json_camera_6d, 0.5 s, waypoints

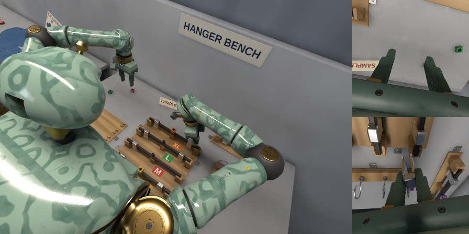R 94 102 721, 22 69 69, 25 -73 64, 17. L -249 -184 818, -13 63 76, -83 -49 26, 50. Base. Camera 751, 14 -63 -76
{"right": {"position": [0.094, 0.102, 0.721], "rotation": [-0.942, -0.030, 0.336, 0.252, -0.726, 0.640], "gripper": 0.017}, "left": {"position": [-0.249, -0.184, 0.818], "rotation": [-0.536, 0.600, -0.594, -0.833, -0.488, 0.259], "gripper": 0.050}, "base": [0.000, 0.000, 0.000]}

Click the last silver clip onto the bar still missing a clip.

{"right": {"position": [0.005, 0.176, 0.656], "rotation": [-0.841, -0.184, 0.510, 0.502, -0.619, 0.604], "gripper": 0.000}, "left": {"position": [-0.250, -0.184, 0.818], "rotation": [-0.537, 0.601, -0.593, -0.833, -0.488, 0.260], "gripper": 0.050}, "base": [0.000, 0.000, 0.000]}
